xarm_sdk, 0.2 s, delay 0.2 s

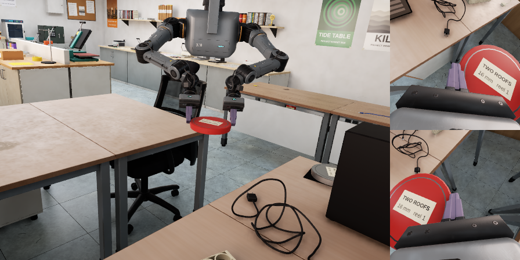R 697 -103 212, 71 2 -71, 3 -100 0, 0. L 699 98 213, 71 -2 -71, -1 -100 1, 0. Base. Camera 2003 -90 607, -95 1 -32, -1 100 6
right.set_servo_cartesian([696.5, -103.3, 212.2, -179.8, -44.9, 1.5])
right.set_gripper_position(0)
left.set_servo_cartesian([698.6, 98.4, 213.2, 179.2, -44.9, -0.2])
left.set_gripper_position(0)
base.move(0.0, 0.0, 0.0)

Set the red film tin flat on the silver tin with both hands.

right.set_servo_cartesian([696.8, -93.2, 216.3, -178.1, -45.4, 1.0])
left.set_servo_cartesian([698.0, 89.0, 216.6, 177.6, -45.1, -0.4])
left.set_gripper_position(2)
base.move(53.4, 5.6, 11.9)
